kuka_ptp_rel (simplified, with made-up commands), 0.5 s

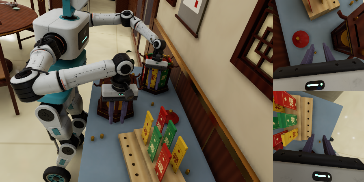R joints 109 79 -93 101 -83 104 -85, 400 -450 273, 0 0 -100, -96 -29 0, 35. L joints 103 7 -116 59 -52 62 136, 575 -28 184, 2 -33 -94, -100 -7 1, 36. Torso joints 385. Base. Camera 431 -1027 834, 4 82 -57, 99 5 15

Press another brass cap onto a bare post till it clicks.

L: PTP_REL {A1 -7.46, A2 -1.80, A3 -8.66, A4 -4.74, A5 -3.93, A6 -9.49, A7 16.85}
